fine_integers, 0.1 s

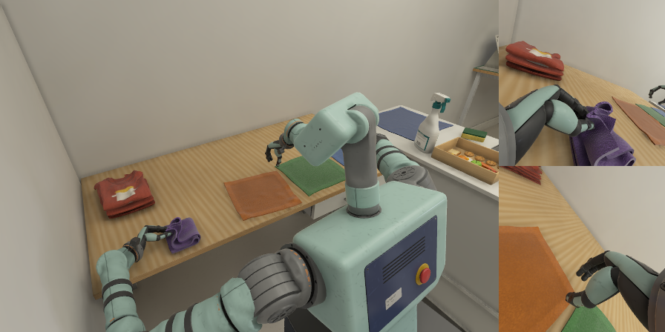R 638 -177 883, 6 1 -100, 99 10 6, 33, tips 13 16 105, 18 62 106, 4 62 105. L 577 310 825, -7 -95 -30, -100 8 0, 2, tips 12 -27 105, 17 -42 106, 3 -40 106. Base. Camera -162 439 1523, 71 -44 -55, -55 -83 -4
63793,-17676,88276,20843,22973,655,3334,1286,1618,10466,1800,6188,10577,369,6236,10532,57686,31000,82548,13667,-14718,10001,190,1232,-2679,10504,1744,-4244,10556,331,-4014,10600,0,0,0

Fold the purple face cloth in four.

63803,-17686,88216,20854,22979,660,3388,1292,1537,10475,1797,6209,10579,367,6183,10488,57794,31365,82328,13342,-14359,10249,45,1791,-6514,8498,1539,-1906,9229,476,-2663,9795,-1,0,-1
